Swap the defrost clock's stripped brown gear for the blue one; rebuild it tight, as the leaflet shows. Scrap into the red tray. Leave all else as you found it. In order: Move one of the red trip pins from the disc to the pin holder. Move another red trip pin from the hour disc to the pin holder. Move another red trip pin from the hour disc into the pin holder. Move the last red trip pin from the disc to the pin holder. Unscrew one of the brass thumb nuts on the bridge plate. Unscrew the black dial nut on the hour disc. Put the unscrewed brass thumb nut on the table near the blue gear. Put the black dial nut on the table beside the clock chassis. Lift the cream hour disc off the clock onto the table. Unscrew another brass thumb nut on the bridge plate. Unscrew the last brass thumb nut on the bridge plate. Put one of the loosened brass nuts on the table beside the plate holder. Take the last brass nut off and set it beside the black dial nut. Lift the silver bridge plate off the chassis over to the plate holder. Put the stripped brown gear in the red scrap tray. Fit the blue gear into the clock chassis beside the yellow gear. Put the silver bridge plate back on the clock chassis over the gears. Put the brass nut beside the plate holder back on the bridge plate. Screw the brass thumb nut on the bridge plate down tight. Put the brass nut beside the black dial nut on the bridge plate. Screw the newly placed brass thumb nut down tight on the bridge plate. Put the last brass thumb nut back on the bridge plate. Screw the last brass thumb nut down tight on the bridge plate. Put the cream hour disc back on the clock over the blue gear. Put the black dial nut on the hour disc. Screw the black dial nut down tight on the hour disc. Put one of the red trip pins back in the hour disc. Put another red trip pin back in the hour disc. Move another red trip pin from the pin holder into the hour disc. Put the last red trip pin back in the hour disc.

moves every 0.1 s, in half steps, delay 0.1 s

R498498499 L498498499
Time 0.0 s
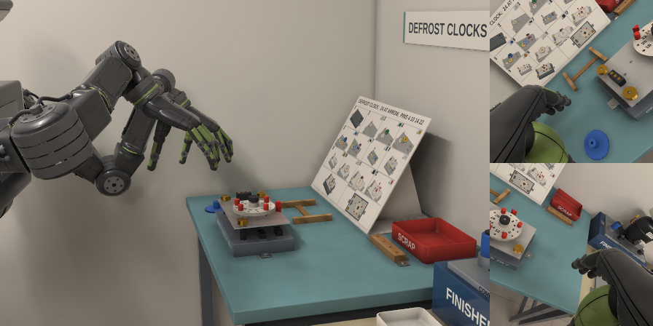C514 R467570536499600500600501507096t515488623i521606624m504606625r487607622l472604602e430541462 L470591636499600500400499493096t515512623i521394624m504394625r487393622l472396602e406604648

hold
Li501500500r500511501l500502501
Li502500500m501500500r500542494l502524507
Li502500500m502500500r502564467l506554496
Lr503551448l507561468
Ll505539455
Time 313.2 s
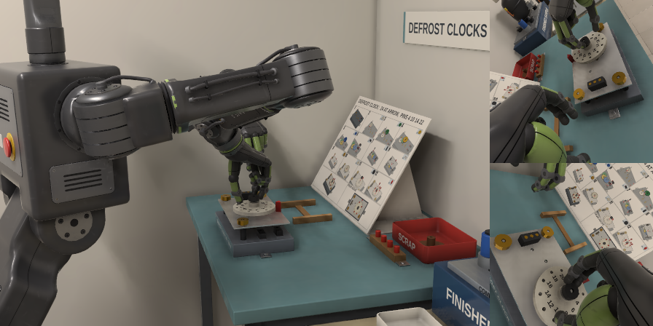C514 R499601579500600500573499569039t516522624i525579626m506574625r490540566l479539559e522526502 L496596640500600500451500587048t515484624i523422626m506422625r490459566l478461560e418559638

R525500472i498492499m500496499
R532500505i499490499m501501500
R531498535i500496500
R517498549i500500501
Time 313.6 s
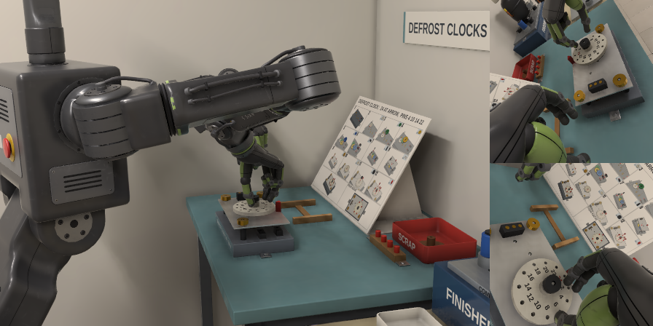C514 R506601579500600500573500568033t515522624i524570625m506571625r490540566l479539559e523527499 L496595639500600501451500587048t515484624i523422626m506422625r490459566l478461560e418559638

R497498543
R484498524
R480496517
R482496520t507504501
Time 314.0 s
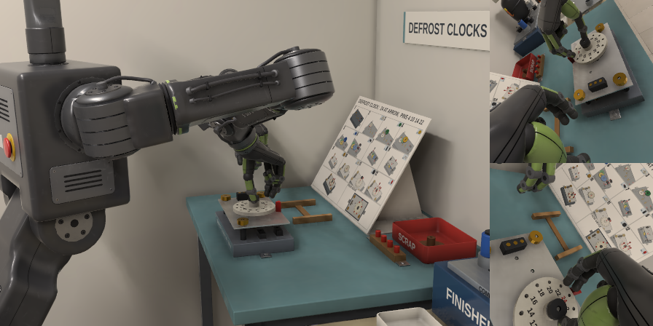C514 R505602585500600499573501568038t508518624i523571626m507572625r490540566l479539559e521527504 L496596639500600501451500587048t515484624i523422626m506422625r490459566l478461560e418559638

R475496520t509506500
R459498517t511510500
R452500498t508511499
R452500473t501503500
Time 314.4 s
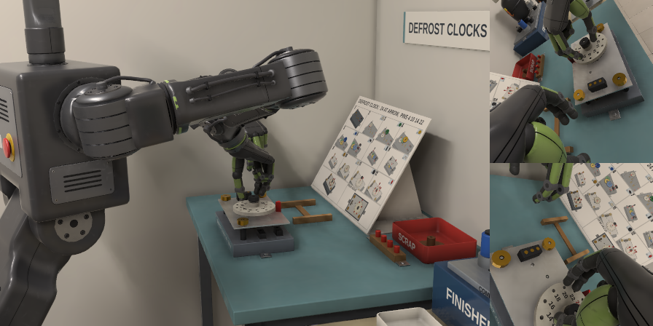C514 R497602589500600500573500568033t518523624i523571626m507572625r490540566l479539559e519528511 L496596640500600500450500587048t515484624i523422626m506422625r490459566l478461560e418559638

R472496460t497499500
R507496464
R528498471t498498500
R536502465
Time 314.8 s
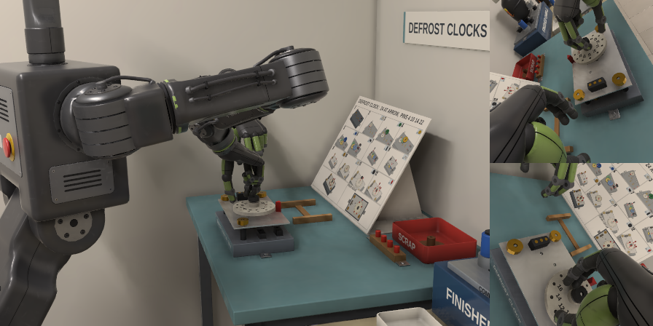C514 R494601583500600501573499569036t516523624i523571626m509578626r490540566l479539559e520527508 L496596639500600500450500587048t515484624i523422626m506422625r490459566l478461560e418559639

R532502457m497491499
R524500455i500498499m498490499
R525500472i498492498m499495499
R532498505i498490498m500501500
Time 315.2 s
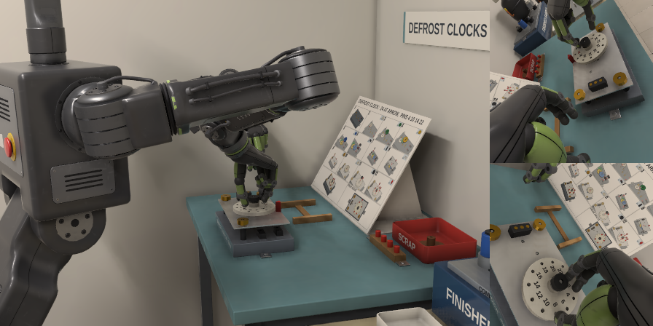C514 R501601576500600500573500568036t516522624i524577626m506570625r490540566l479539559e523527499 L496596639500600501451500587048t515484624i523422626m506422625r490459566l478461560e418559638

R531498535i499496499
R516498551i500500501e489496536
R497498543i501502501
R486498525
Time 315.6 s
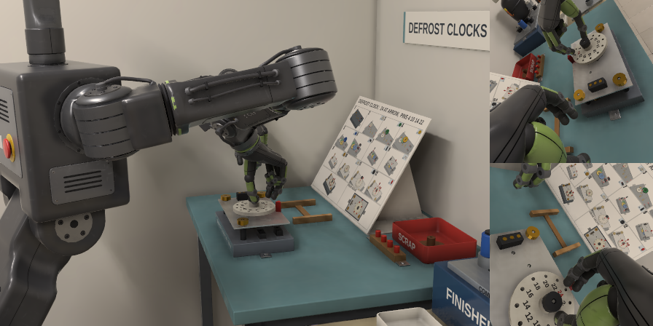C514 R506602584500600499573500568035t514521624i523571625m506572625r490540566l479539559e522527501 L496596639500600500451500587048t515484624i523422626m506422625r490459566l478461560e418559638

R481496515
R482496520t507505500
R475498520t509507500
R459498517t511510500
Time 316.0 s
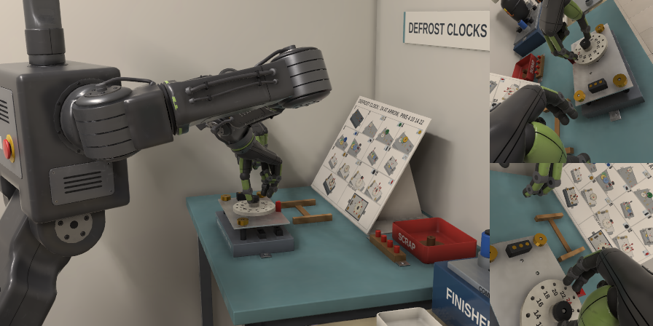C514 R503602587500600499573501568043t509514624i524572626m506572625r490540566l479539559e520526507 L496595639500600501451499587048t515484624i523422626m506422625r490459566l478461560e418559638

R468498496t509512499
R500498466t501503500
R520496460t497499500
R514496475t496497500
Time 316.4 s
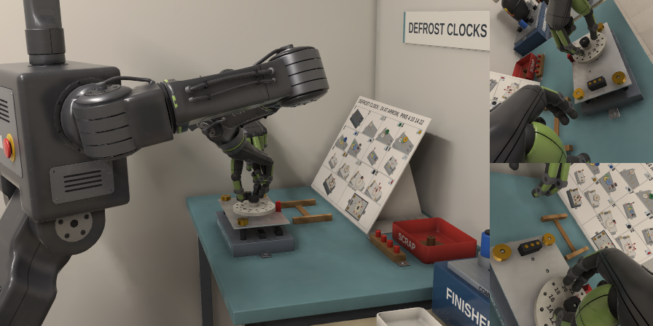C514 R500602585500600500573500568032t518525624i524572626m506572625r490540566l479539559e520527508 L496596640500600500450500587048t515484624i523422626m506422625r490459566l478461560e418559639

hold
hold
hold
hold
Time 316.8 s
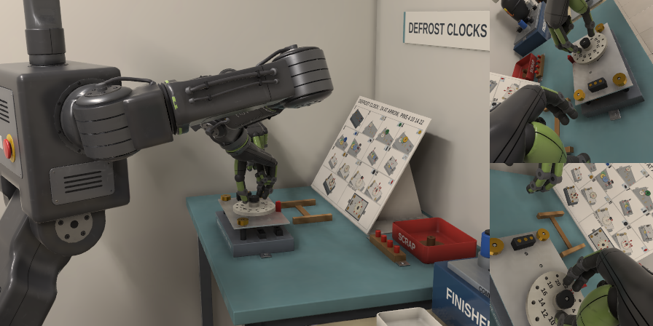C514 R501601583500600500573500568035t515522624i524572626m506572625r490540566l479539559e521526505 L496596639500600500451500587048t515484624i523422626m506422625r490459566l478461560e418559638

R521498479
R538498470
R528498496
R508498530
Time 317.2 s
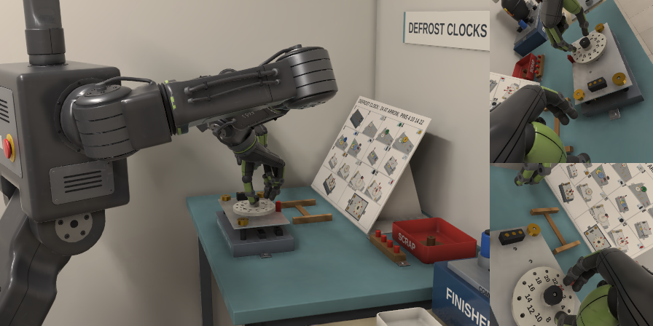C514 R506601581500600500573500568035t515522624i524572626m506572625r490540566l479539559e522526500 L496596639500600501451500587048t515484624i523422626m506422625r490459566l478461560e418559638

R490498533
R481498521
R480496519t505503500
R479496521t509504501
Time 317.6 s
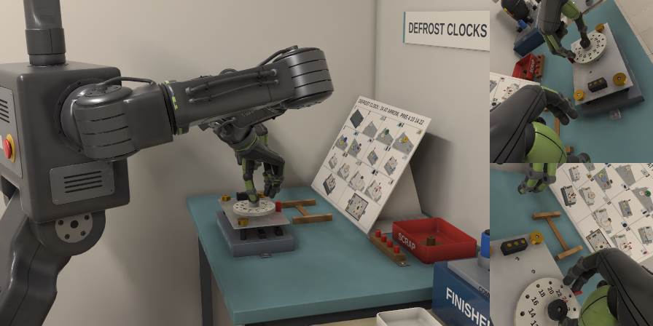C514 R505602586500600499573500568039t505518623i524572626m506572625r490540566l479539559e521527506 L496596639500600501451500587048t515484624i523422626m506422625r490459566l478461560e418559638

R463498518t513505501
R446496513t517508501
R446496492t513510500
R457498468t501502500
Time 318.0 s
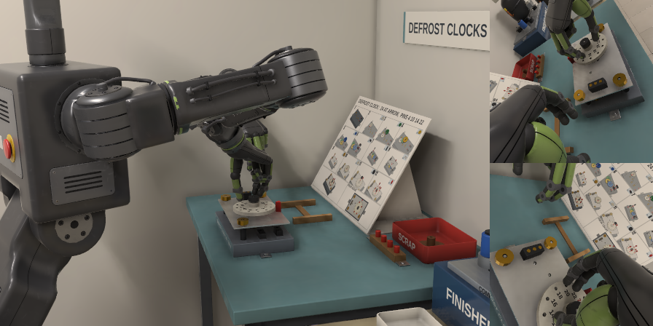C514 R495602588500600500573500568033t520523625i524572626m506572625r490540566l479539559e519527511 L496596640500600500450500587048t515484624i523422626m506422625r490459566l478461560e418559638

R490498464t496499500
R521498467t495497500
R535500467t497498500
R543500461m498497499
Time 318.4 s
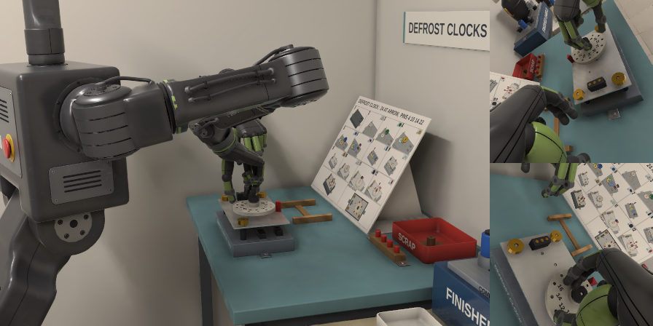C514 R495601583500600501572499569037t516522625i524572626m509578627r490540566l479539559e520527508 L496596640500600500450500587048t515484624i523422626m506422625r490459566l478461560e418559639

R530500457m497491498
R523500457i498496499m499492498
R527500485i497491499m500498500
R529498521i498493499m501501501
